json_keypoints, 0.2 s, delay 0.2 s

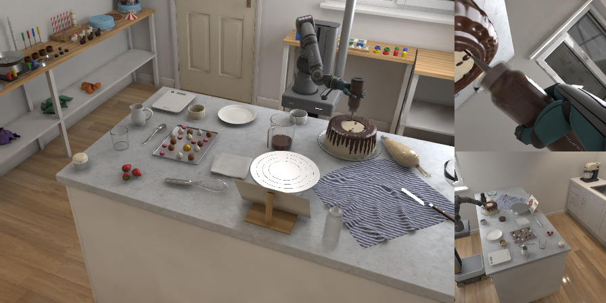R 463 329 248, 77 64 -4, -64 77 0, 23, tips 13 22 103, 17 61 103, 4 54 104. Base. Camera 2326 477 1162, -76 -32 -57, -39 92 1
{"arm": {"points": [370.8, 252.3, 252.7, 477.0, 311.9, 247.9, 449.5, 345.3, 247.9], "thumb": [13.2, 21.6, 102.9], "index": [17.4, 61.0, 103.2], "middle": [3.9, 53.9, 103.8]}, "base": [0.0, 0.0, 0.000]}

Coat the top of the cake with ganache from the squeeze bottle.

{"arm": {"points": [377.3, 294.7, 253.3, 478.6, 360.3, 248.2, 460.9, 381.8, 248.1], "thumb": [16.0, 50.9, 91.9], "index": [17.1, 45.4, 99.8], "middle": [4.1, 47.0, 101.5]}, "base": [0.1, 0.1, 0.000]}
